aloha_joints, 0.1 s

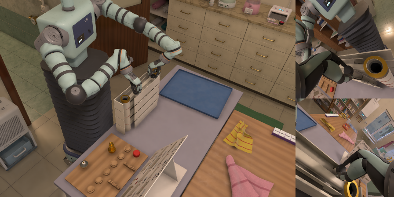R joints 51 43 -50 119 81 -134 136, 452 -151 1100, 0 0 -100, 94 -35 0, 13, tips 13 21 105, 12 56 106, 6 37 53. L joints 79 13 -57 36 151 -128 -63, 491 14 1100, 0 -1 -100, 85 53 -1, 12, tips 13 -22 104, 12 -57 106, 6 -36 54. Torso joints 407. Base. Camera 821 -1034 1968, -23 68 -69, 93 36 4
[1.383, 0.225, -0.998, 0.636, 2.638, -2.238, -1.091, 0.15, 0.013, -0.022, 0.104, 0.012, -0.057, 0.106, 0.006, -0.036, 0.054, 0.897, 0.751, -0.881, 2.084, 1.413, -2.338, 2.365, 0.16, 0.013, 0.021, 0.105, 0.012, 0.056, 0.106, 0.006, 0.037, 0.053, 0.407, 0.000, 0.000, 0.000]

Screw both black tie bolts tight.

[1.391, 0.215, -1.003, 0.620, 2.643, -2.256, -1.091, 0.17, 0.013, -0.020, 0.104, 0.012, -0.058, 0.106, 0.006, -0.036, 0.055, 0.907, 0.747, -0.891, 2.080, 1.437, -2.367, 2.406, 0.17, 0.013, 0.020, 0.105, 0.012, 0.058, 0.106, 0.005, 0.037, 0.055, 0.407, 0.000, 0.000, 0.000]
